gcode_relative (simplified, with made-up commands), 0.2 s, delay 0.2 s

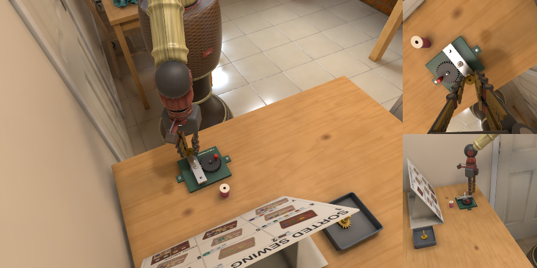R 620 -408 72, 0 1 -100, -77 -64 0, 24. Camera 1016 -604 714, -52 32 -79, 62 78 -9

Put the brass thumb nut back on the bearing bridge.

G91 G1 X0.1 Y-0.6 Z-3.4 A-0.4 B0.3 C0.5 S19.3
